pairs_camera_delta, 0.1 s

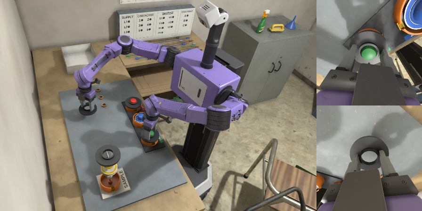R -399 5 1382, -10 73 68, -89 -37 27, 50. L -42 145 1304, -9 73 68, 44 -58 68, 62. Base. Camera 1078, 9 -73 -68

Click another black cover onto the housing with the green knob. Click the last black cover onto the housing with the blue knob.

R: position x=+77 y=-9 z=-19 rotation rx=+0.2 ry=+0.3 rz=-0.4 grip=-10 | L: position x=+2 y=-10 z=-10 rotation rx=+0.0 ry=+0.0 rz=+0.0 | base forward=+0 left=+0 turn_left=+0.0
